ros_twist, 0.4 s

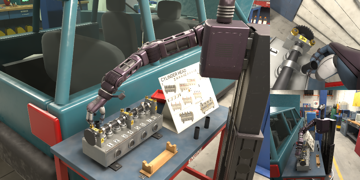R 542 211 957, 0 0 -100, 70 71 0, 19, tips 14 21 104, 20 53 105, 5 52 105, -8 34 52, -18 33 48. Base. Camera 214 1143 1559, 16 -90 -41, -98 -18 2

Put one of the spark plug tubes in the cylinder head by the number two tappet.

twist: {linear: {x: 0.000, y: 0.000, z: 0.000}, angular: {x: 0.00, y: 0.00, z: 0.00}}
gripper: {position: 0.019}
thumb: {thumb_x: -0.002, thumb_y: -0.012, thumb_z: 0.002}
index: {index_x: 0.001, index_y: 0.004, index_z: 0.001}
middle: {middle_x: 0.000, middle_y: 0.008, middle_z: 0.002}
ring: {ring_x: 0.000, ring_y: 0.000, ring_z: 0.000}
little: {little_x: 0.000, little_y: 0.000, little_z: 0.000}
cmd_vel: {linear: {x: 0.000, y: 0.000}, angular: {z: 0.000}}
